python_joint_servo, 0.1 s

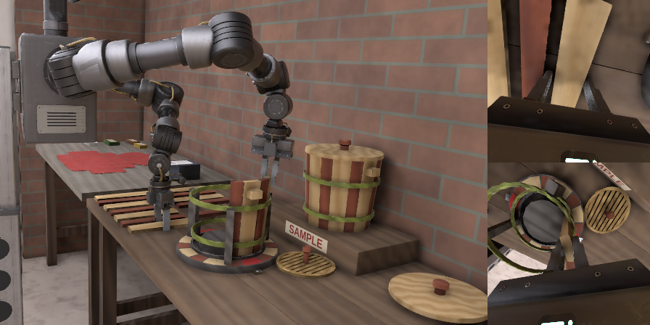R joints 110 36 -126 87 -66 21 -90, 568 -340 1008, -5 5 -100, 77 -64 -7, 16. L joints 78 -10 -121 98 -65 -19 23, 363 -19 794, 7 0 -100, 10 -100 0, 59. Torso joints 792. Base. Camera -69 -1456 1311, 44 88 -20, 90 -44 6
right.servo_j([1.916, 0.623, -2.199, 1.519, -1.160, 0.365, -1.578])
right.gripper.move(0.016)
left.servo_j([1.365, -0.167, -2.104, 1.714, -1.128, -0.333, 0.405])
left.gripper.move(0.059)
torso.move(0.792)
base.move(0.000, 0.000, 0.000)

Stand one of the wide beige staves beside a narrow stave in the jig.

right.servo_j([1.918, 0.624, -2.200, 1.518, -1.161, 0.367, -1.580])
right.gripper.move(0.056)
left.servo_j([1.365, -0.169, -2.104, 1.713, -1.128, -0.332, 0.405])
left.gripper.move(0.019)
